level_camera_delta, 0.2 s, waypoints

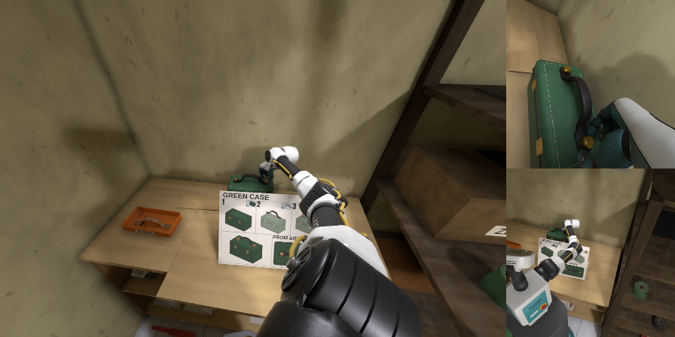R 64 623 727, 0 100 0, -65 0 76, 13, tips 15 27 124, 15 67 125, 6 43 74, -10 40 66, -22 39 59. Base. Head -54 37. Camera 1568, 0 60 80, 100 0 0

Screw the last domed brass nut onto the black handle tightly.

R500500500500500500499t500502500i500495500m500500500r500500500l500500500 B500500500
